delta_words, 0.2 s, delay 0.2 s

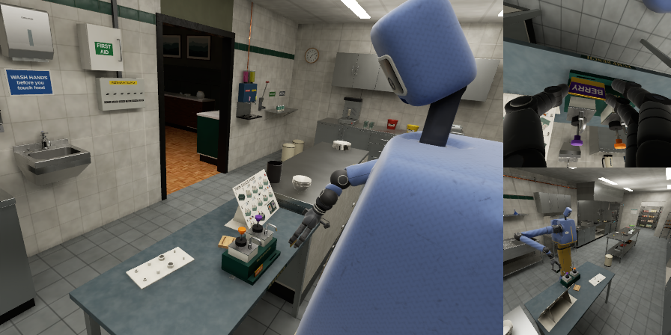R 279 742 1135, -39 91 16, -38 0 -92, 69, tips 0 -43 177, 15 53 178, -15 44 181. Base. Camera 921, 3 34 94, 100 -8 0

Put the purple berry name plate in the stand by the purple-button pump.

R left 62 down 79 away 25 tipaway 0 close 15t500517497i500500500m500476496 B500500500
